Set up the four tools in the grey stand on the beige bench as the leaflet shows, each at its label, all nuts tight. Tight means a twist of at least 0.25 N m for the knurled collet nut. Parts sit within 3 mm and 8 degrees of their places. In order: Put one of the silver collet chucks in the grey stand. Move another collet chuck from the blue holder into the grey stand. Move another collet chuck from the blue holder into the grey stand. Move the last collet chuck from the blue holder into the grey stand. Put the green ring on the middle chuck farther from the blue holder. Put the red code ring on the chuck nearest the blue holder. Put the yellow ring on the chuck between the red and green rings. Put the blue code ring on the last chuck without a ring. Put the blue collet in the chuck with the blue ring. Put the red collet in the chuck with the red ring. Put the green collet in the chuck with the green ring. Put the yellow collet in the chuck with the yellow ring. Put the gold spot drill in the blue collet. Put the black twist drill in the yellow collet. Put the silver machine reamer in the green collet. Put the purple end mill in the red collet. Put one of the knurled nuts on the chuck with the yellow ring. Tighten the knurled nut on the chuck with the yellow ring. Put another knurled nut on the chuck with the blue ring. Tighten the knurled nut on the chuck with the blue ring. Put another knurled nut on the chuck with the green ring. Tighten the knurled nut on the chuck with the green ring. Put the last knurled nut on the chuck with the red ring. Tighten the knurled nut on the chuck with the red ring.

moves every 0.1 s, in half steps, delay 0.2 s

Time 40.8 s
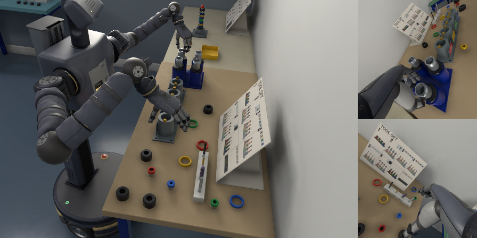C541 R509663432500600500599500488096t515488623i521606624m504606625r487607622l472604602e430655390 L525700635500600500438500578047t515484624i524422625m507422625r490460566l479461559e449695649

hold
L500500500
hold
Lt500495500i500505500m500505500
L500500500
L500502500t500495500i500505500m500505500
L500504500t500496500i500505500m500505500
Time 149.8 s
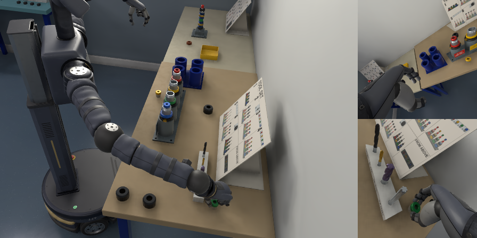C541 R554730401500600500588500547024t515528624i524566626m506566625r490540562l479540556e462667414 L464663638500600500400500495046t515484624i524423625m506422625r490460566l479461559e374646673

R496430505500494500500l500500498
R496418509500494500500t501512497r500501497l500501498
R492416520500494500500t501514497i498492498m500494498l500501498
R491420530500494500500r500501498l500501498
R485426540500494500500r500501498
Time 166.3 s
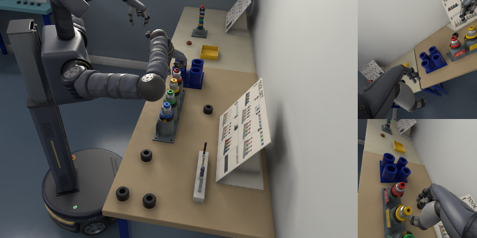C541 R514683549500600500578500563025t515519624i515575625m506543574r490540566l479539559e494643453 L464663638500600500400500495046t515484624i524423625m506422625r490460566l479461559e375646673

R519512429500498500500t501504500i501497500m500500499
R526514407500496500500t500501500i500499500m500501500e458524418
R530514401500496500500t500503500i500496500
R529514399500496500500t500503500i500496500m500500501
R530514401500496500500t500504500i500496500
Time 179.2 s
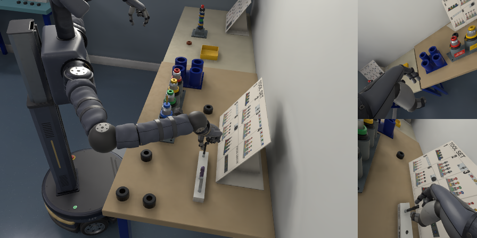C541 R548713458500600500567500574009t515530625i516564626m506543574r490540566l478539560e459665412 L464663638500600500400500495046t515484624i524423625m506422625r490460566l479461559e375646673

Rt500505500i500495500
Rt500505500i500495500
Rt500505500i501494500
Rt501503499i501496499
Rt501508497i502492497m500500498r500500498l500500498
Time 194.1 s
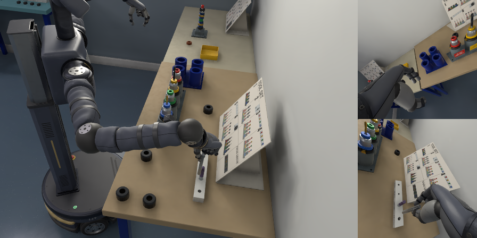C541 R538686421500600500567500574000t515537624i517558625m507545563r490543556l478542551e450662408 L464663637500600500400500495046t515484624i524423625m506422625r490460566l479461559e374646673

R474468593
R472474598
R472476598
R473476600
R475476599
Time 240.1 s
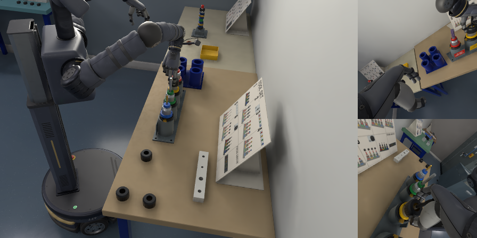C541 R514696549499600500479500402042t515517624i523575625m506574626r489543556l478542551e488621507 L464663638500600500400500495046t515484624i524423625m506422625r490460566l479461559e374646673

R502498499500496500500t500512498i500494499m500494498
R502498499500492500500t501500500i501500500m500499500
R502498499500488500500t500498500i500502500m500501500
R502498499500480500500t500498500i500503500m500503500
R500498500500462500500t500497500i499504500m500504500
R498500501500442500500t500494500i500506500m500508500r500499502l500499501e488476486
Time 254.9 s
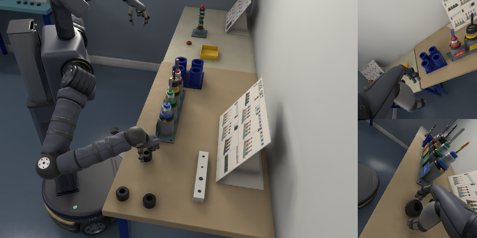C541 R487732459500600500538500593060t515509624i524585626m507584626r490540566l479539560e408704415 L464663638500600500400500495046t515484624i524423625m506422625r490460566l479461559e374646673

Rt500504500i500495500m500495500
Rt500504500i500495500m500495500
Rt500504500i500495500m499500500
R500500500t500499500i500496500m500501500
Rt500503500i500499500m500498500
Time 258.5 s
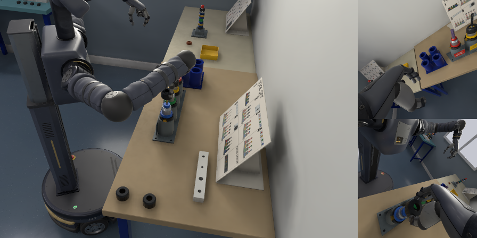C541 R507680500500600500453500588042t515518624i524575625m507576626r490542556l478541551e469642423 L464663638500600500400500495046t515484624i524423625m506422625r490460566l479461559e375646673

R500534500
R500538500
R498540501
R498538501
R500530500
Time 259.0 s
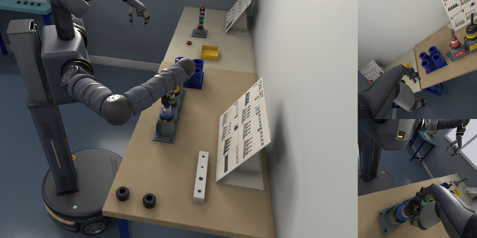C541 R507690500500600500453500589042t515518624i524575625m507576626r490542556l478541551e470646422 L464663638500600500400500495046t515484624i524423625m506422625r490460566l479461559e375646673

R500520500
hold
hold
R500504500
hold
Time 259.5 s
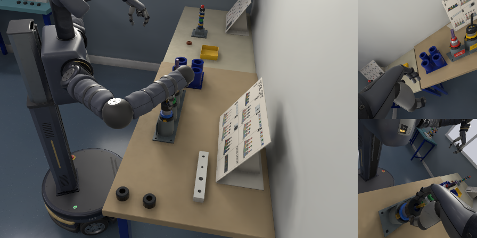C541 R507694500500600500453500588042t515518624i524575625m507575625r490542556l478541551e470647421 L464663638500600500400500495046t515484624i524423625m506422625r490460566l479461559e375646673

R500504500500502500500
R500504500500516500500
R500504500500534500500
R500504500500562500500
R500504500498586501500
R500504500500594500500
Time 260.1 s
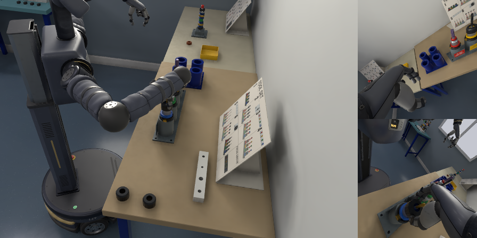C541 R507694500501600500478500598042t515518624i524575625m507575625r490542556l478541551e465651417 L464663638500600500400500495046t515484624i524423625m506422625r490460566l479461559e375646673

R500504500500594500500
R500504500500592500500t503524495r500501499
R500504500500592500500
R500504500500592500500
R499504498500590500500
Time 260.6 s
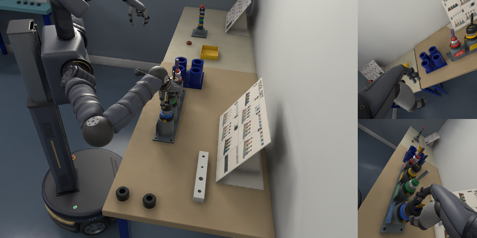C541 R507694500500600500560500580042t514518624i524575625m507575625r490543556l478541551e455658411 L464663638500600500400500495046t515484624i524423625m506422625r490460566l479461559e374646673

R499504498500592500500
R500504500500596500500
R500504500498598501500e570428556
R500504500498600501500e575414576
R500504500498600501500
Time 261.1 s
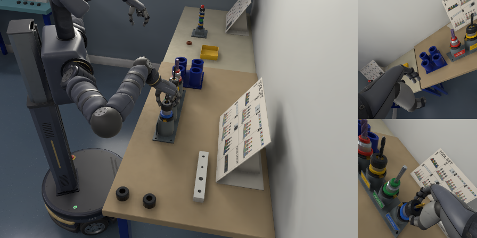C541 R507694500500600500600500496042t515518624i524575625m507576625r490543556l478541551e466648418 L464663637500600500400500495046t515484624i524423625m506422625r490460566l479461559e375646673

R499504498498600501500e564426593
R499504498498600501500t504524495
R499504498498600501500e547456586
R499504498498600501500e534460579
R500504500498600501500e521452575
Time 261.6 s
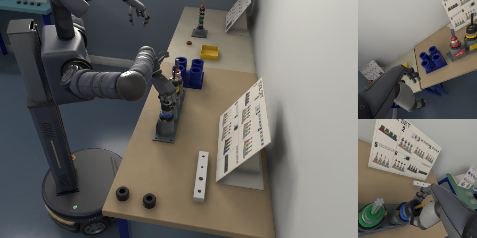C541 R507694500500600501564500423042t516518624i524575625m507575625r490543556l478541551e482630441 L464663638500600500400500495046t515484624i524423625m506422625r490460566l479461559e374646673

R500504500498588501500
R500504500500570500500e508482537
R499504498501546502500
Re500490513
hold
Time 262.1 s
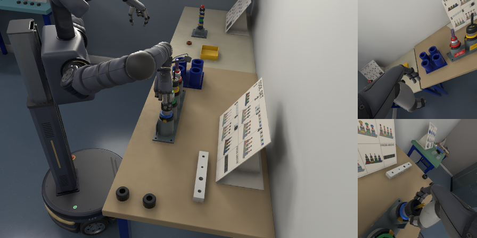C541 R507695500500600500497500400042t516518625i524575625m507575625r490543556l478541551e485623454 L464663638500600500400500495046t515484624i524423625m506422625r490460566l479461559e375646673

R500504500500502500500
hold
Rt501524495i498488498
R500504500500498500500t500512498i499494499m500494499
R500504500500494500500t501500500i501500500m500499500
R500504500500490500500t500499500i500502500m500501500
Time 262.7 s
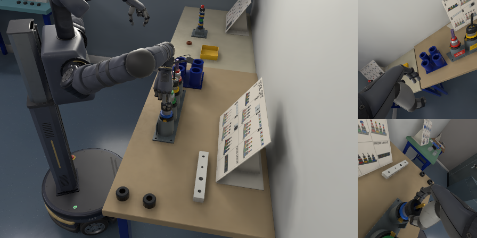C541 R507694500500600500496500400042t516518625i524575625m507575625r490543556l478541551e485622454 L464663638500600500400500495046t515484624i524423625m506422625r490460566l479461559e374646673

R500504500500486500500t500498500i500503500m500503500
R500502500500472500500t499497500i500504500m500504500
R500500500500452500500t499494500i500506500m500507500r500499502l500499501
R499500498500430500500t499495500m500505500r500498506l500498505
R499500498500410500500t499497500r500499504
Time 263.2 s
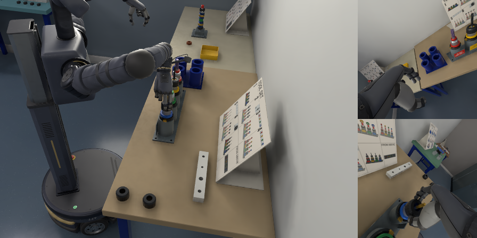C541 R507695500500600500515500401050t517514625i524579625m507579626r490543556l478541551e484622452 L464663638500600500400500495046t515484624i524423625m506422625r490460566l479461559e374646673

R500500500500398500500r500497504e464518426
R500500500500392500500t499500500r500499505l501500502
R498500501500392500500e450570395
R499500498502394499500m500499500l501500502
R499500498502396499500r500500502l500500502
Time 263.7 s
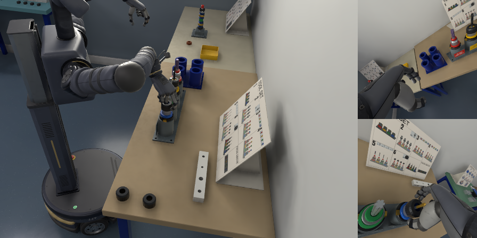C541 R507695500499600500587500451058t515510625i524583625m507583626r490539563l478539556e474632431 L464663638500600500400500495046t515484624i524423625m506422625r490460566l479461559e374646673

R499500498500398500500r500500501
R500500500500402500500l500500502
R500500500503406501500
R502500499503410501500
R502500499503412501500
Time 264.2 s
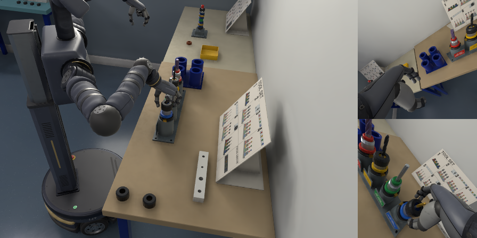C541 R507695500500600499590501543057t515510625i524583625m507583626r490540566l478539559e457655412 L464663637500600500400500495046t515484624i524423625m506422625r490460566l479461559e374646673

R502500499503410501500
R502500499501410502500
R502500499500408500500
R500500500500404500500
R500500500500400500500
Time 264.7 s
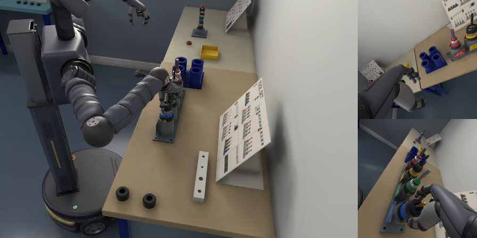C541 R507695499500600499527501596057t515510625i524583625m507583626r490540566l479539560e459656413 L464663637500600500400500495046t515484624i524423625m506422625r490460566l479461559e374646673

R501500502502394499500
R501500502501392502500
R500500500500392500500e571470567
R500500500500392500500
R500500500500392500500e560474572
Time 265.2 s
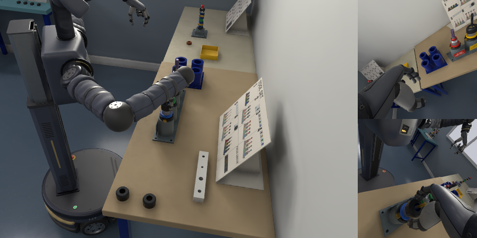C541 R507695500500600500435500576057t515510625i524583625m507583626r490540566l479539560e476648426 L464663637500600500400500495046t515484624i524423625m506422625r490460566l479461559e374646673

R500502500497392499500e551472573
R500502500497392499500
R500500500497392499500e534482561
R502500499499392498500e521466554
R501500497499392498500e510458545
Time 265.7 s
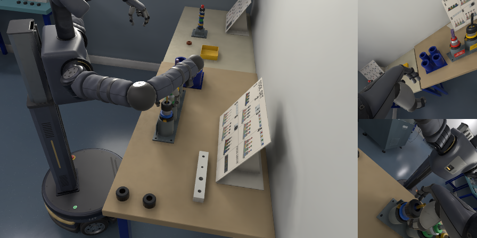C541 R507695500500600501401500485057t515510625i524583625m507583626r490540566l479539560e489642444 L464663638500600500400500495046t515484624i524423625m506422625r490460566l479461559e374646673

R499498498499400498500e502458535
R500498500497422499500e498468522
R500500500497446499500
R500500500500474500500e497490504
hold
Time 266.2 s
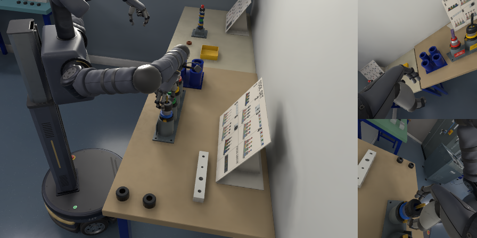C541 R507695500500600500448500414057t515510625i524583625m507583626r490540566l479539560e490634452 L464663638500600500400500495046t515484624i524423625m506422625r490460566l479461559e374646673

R499500498500500500500
hold
Rt500505500i499495500m500494500
R500500500500504500500
R500500500500506500500i500495500m500494500
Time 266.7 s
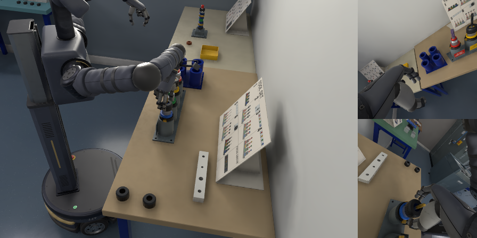C541 R507695500500600500454500411052t515512625i524581625m507580626r490540566l479539560e490633452 L464663638500600500400500495046t515484624i524423625m506422625r490460566l479461559e374646673

R500500500500508500500t500504500i500495500m500494500
R500500500500510500500t500504500i500495500m500494500
R500500500500514500500t500499500i500495500m500499500
R500500500500522500500t501506499i500498499m499496498
R501500502500538500500t502516497i499494499m499492497r500501498l500500498
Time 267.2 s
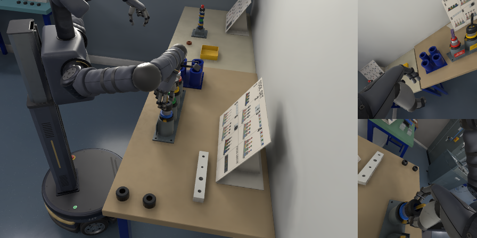C541 R507695499500600500447500415045t515515625i524576626m507575626r490540566l479539560e490633452 L464663637500600500400500495046t515484624i524423625m506422625r490460566l479461559e374646673

R501500502500558500500t502524495i499490498m499488496r500500497l501500497e497502490
R500500500500582500500t502523495r500500497
R499500498500600500500t502523495i499487498m500486496r500500497l501501497e484508465
R499500498502606499500r500500497
R499500498502608499500i498488498r500500497l500500498e470514441
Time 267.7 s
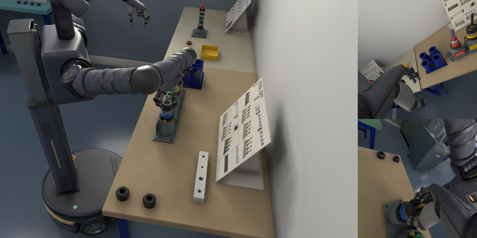C541 R507695500500600500407500464042t515517624i524575625m506574625r490540562l479540556e489635448 L464664638500600500400500495046t515484624i524423625m506422625r490460566l479461559e374646673

R502500499500608500500m500487497r500500497l500500498e464528431
R502500499500608500500e458546423
R499500498500608500500r500501497l500501498
R499500498501608497500
R499500498501606497500
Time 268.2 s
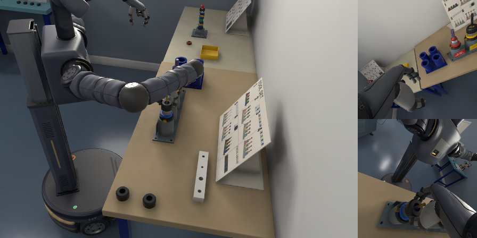C541 R507695500499600500420500561042t514517624i524575625m506574626r490540558l479540553e478643430 L464663638500600500400500495046t515484624i524423625m506422625r490460566l479461559e374646673

R499500498500606500500r499501499l500501498
R499500498500604500500
R499500498499602498500
R499500498499596498500t504524495r500502499
R497500499499592498500
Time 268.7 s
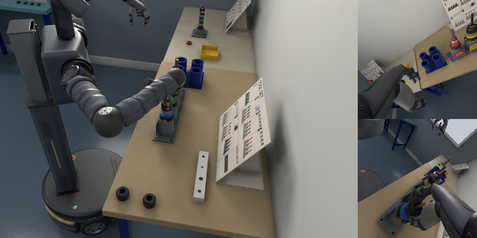C541 R507695500499600500508500600042t514517624i524575625m506574626r490542556l478542551e460654414 L464663638500600500400500495046t515484624i524423625m506422625r490460566l479461559e374646673

R497500499499590498500
R497500499498590496500
R497500499496590497500
R497500499497592499500
R497500499497594499500
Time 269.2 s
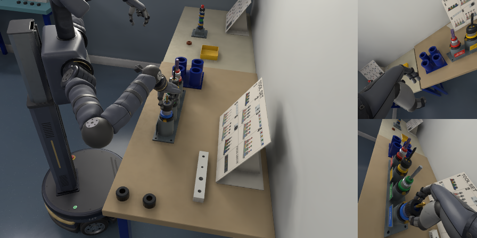C541 R507695500499600500581500559042t515517624i524575625m506574626r490543556l478542550e456658411 L464663638500600500400500495046t515484624i524423625m506422625r490460566l479461559e374646673

R496498502497596499500
R496498502497600499500e577420570
R498500501497604499500e577410588
R498498501497608499500e572416600
R498498501498608501500
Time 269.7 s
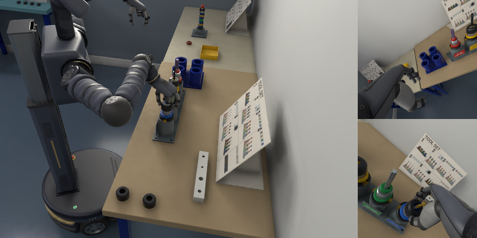C541 R507695499500600501592501461042t515517624i524575625m506574626r490543556l478542550e473640426 L464663637500600500400500495046t515484624i524423625m506422625r490460566l479461559e375646673

R499498503496606502500e550444596
R499498503496606502500e534442591
R498498501498606501500e518446578
R500498500498586501500
R501498502498562501500e509488529
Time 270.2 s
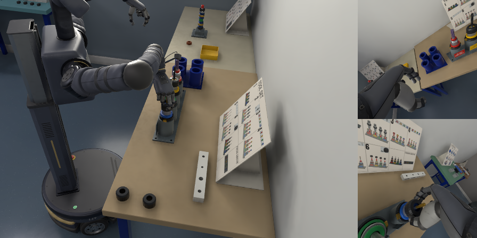C541 R507695499500600501525501403042t515517624i524575625m506574626r490543556l478542550e484625450 L464663638500600500400500495046t515484624i524423625m506422625r490460566l479461559e374646673

R500498500500534500500
hold
hold
R501498502500496500500t502519496i499490498m500490497
R501498502500492500500t501507499i500496499m500496499
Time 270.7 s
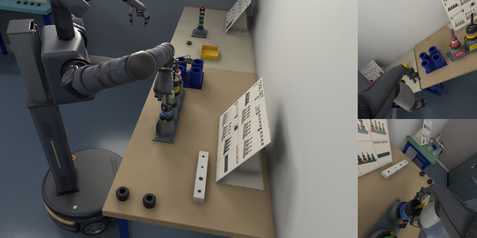C541 R507695500500600500496500400042t515517624i524575625m506574626r490543556l478542550e486624454 L464663638500600500400500495046t515484624i524423625m506422625r490460566l479461559e374646673

R500498500500486500500t500499500i500501500m500501500
R500498500500478500500t499498500i500502500m500502500
R501498502500462500500t499497500i500503500m500503500
R500500500500442500500t500496500i500504500m500504500
R499500498500418500500t500495500i500506500m500508499r500499502l500499501e478504457
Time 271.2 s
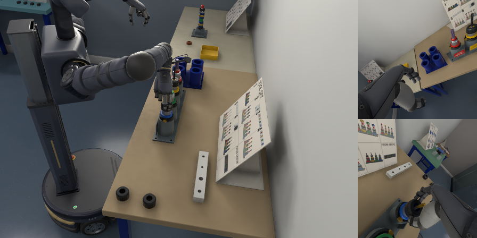C541 R507695500500600500521500402049t515514624i524578625m506578626r490543556l478542550e485624452 L464663638500600500400500495046t515484624i524423625m506422625r490460566l479461559e374646673

R500500500502402499500t500497500i500504500m500506499r500498506l500498505
R500500500502394499500m500503500r500498504l500498504
R499500498500392500500r500497504l501499506e449546407
R497500499500392500500m500499500r500498504e440570398
R498500501500394500500l501500504
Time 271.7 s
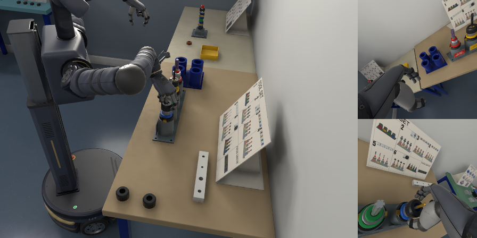C541 R507695500500600500587500451058t515510624i524583625m506584626r490541561l478539555e475630434 L464663638500600500400500495046t515484624i524423625m506422625r490460566l479461559e374646673

R499500498500398500500
R499500498502402499500r500501502
R500500500503404501500
R502500499503408501500
R502502499503410501500
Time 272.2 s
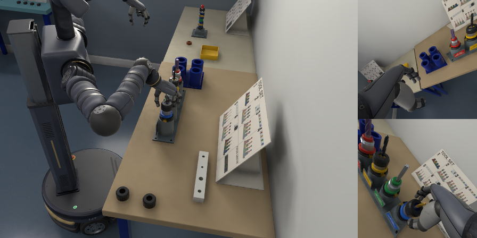C541 R507695500500600499590501543057t515510624i524583625m506583625r490540565l479539559e459654413 L464663637500600500400500495046t515484624i524423625m506422625r490460566l479461559e374646673

R500502500501410502500
R500500500500410500500
R502500499502410499500
R502500499503408501500
R500500500501402502500
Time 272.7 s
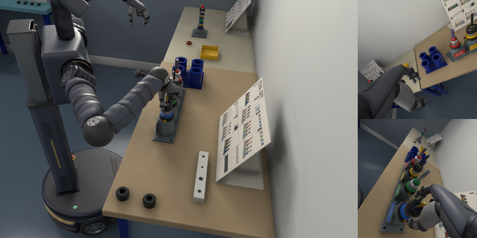C541 R507695499500600500518500598057t515510624i524583625m506583625r490540566l479539559e457657412 L464663638500600500400500495046t515484624i524423625m506422625r490460566l479461559e374646673

R501500502500396500500
R501500502500392500500
R500500500500392500500
R500500500500392500500
R500500500500392500500e565478572
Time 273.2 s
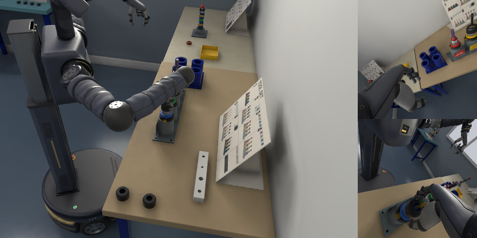C541 R507695500500600500435500576057t515510624i524583625m506583625r490540566l479539559e474649424 L464663638500600500400500495046t515484624i524423625m506422625r490460566l479461559e374646673

R500500500498392501500e558472576
R500500500497392499500e549476572
R500500500499392498500e538480564
R500500500499392498500e526468559
R501500497497392499500e517462550
